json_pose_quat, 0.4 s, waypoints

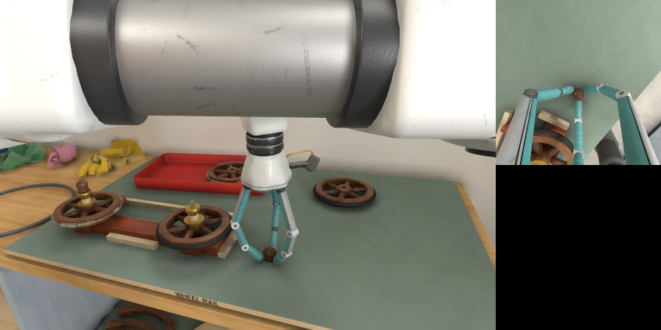R 410 -332 28, 0 0 -100, -100 -1 0, 24, tips 0 -18 199, 16 9 199, -17 9 199. Base. Camera -73 -492 415, 86 34 -38, 35 -94 -6
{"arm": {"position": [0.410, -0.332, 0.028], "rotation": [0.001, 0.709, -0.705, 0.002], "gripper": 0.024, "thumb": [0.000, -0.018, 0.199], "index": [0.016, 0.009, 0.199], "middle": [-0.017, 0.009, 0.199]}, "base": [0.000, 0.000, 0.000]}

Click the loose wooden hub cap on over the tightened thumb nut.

{"arm": {"position": [0.410, -0.332, 0.029], "gripper": 0.003, "thumb": [0.000, -0.013, 0.198], "index": [0.009, 0.004, 0.198], "middle": [-0.009, 0.006, 0.198]}}
